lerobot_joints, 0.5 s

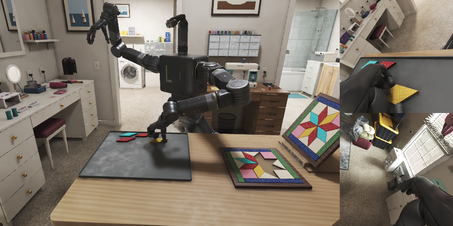R joints 133 69 -68 97 95 -115 29, 343 -394 474, 0 0 -100, 100 0 0, 96, tips 15 -12 123, 21 106 124, 4 106 125, -13 107 122, -28 104 102. L joints 83 57 -100 104 113 -52 -61, 395 174 6, 0 0 -100, 9 100 0, 26, tips 16 -19 106, 16 -76 108, 6 -43 74, -10 -40 66, -21 -39 60. Torso joints 293. Base. Camera 1059 851 514, -69 -63 -35, -67 74 1
{"right_j1.pos": 133.3, "right_j2.pos": 69.2, "right_j3.pos": -68.3, "right_j4.pos": 96.7, "right_j5.pos": 94.8, "right_j6.pos": -115.1, "right_j7.pos": 28.9, "right_grip.pos": 100, "right_thumb_x.pos": 14.9, "right_thumb_y.pos": -12.0, "right_thumb_z.pos": 123.1, "right_index_x.pos": 21.1, "right_index_y.pos": 105.6, "right_index_z.pos": 124.2, "right_middle_x.pos": 3.9, "right_middle_y.pos": 106.3, "right_middle_z.pos": 125.3, "right_ring_x.pos": -12.5, "right_ring_y.pos": 106.7, "right_ring_z.pos": 121.6, "right_little_x.pos": -28.2, "right_little_y.pos": 104.4, "right_little_z.pos": 102.2, "left_j1.pos": 82.6, "left_j2.pos": 56.5, "left_j3.pos": -99.5, "left_j4.pos": 104.3, "left_j5.pos": 113.4, "left_j6.pos": -51.6, "left_j7.pos": -61.4, "left_grip.pos": 27, "left_thumb_x.pos": 16.1, "left_thumb_y.pos": -18.5, "left_thumb_z.pos": 106.2, "left_index_x.pos": 16.2, "left_index_y.pos": -75.8, "left_index_z.pos": 108.0, "left_middle_x.pos": 6.0, "left_middle_y.pos": -43.4, "left_middle_z.pos": 74.3, "left_ring_x.pos": -9.5, "left_ring_y.pos": -40.0, "left_ring_z.pos": 65.7, "left_little_x.pos": -21.0, "left_little_y.pos": -39.2, "left_little_z.pos": 59.9, "t1.pos": 293.4, "forward.pos": 0.0, "left.pos": 0.0, "turn_left.pos": 0.0}

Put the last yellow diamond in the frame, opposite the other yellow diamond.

{"right_j1.pos": 133.3, "right_j2.pos": 69.2, "right_j3.pos": -68.3, "right_j4.pos": 96.7, "right_j5.pos": 94.8, "right_j6.pos": -115.1, "right_j7.pos": 28.9, "right_grip.pos": 100, "right_thumb_x.pos": 14.9, "right_thumb_y.pos": -12.0, "right_thumb_z.pos": 123.1, "right_index_x.pos": 21.1, "right_index_y.pos": 105.6, "right_index_z.pos": 124.2, "right_middle_x.pos": 3.9, "right_middle_y.pos": 106.3, "right_middle_z.pos": 125.3, "right_ring_x.pos": -12.6, "right_ring_y.pos": 106.7, "right_ring_z.pos": 121.6, "right_little_x.pos": -28.2, "right_little_y.pos": 104.3, "right_little_z.pos": 102.2, "left_j1.pos": 82.1, "left_j2.pos": 56.3, "left_j3.pos": -99.6, "left_j4.pos": 104.0, "left_j5.pos": 113.2, "left_j6.pos": -51.2, "left_j7.pos": -61.6, "left_grip.pos": 22, "left_thumb_x.pos": 17.1, "left_thumb_y.pos": -22.5, "left_thumb_z.pos": 106.2, "left_index_x.pos": 17.2, "left_index_y.pos": -70.8, "left_index_z.pos": 107.0, "left_middle_x.pos": 6.1, "left_middle_y.pos": -43.5, "left_middle_z.pos": 73.8, "left_ring_x.pos": -9.5, "left_ring_y.pos": -40.0, "left_ring_z.pos": 65.6, "left_little_x.pos": -21.0, "left_little_y.pos": -39.2, "left_little_z.pos": 59.3, "t1.pos": 293.5, "forward.pos": -0.1, "left.pos": 0.1, "turn_left.pos": 0.0}
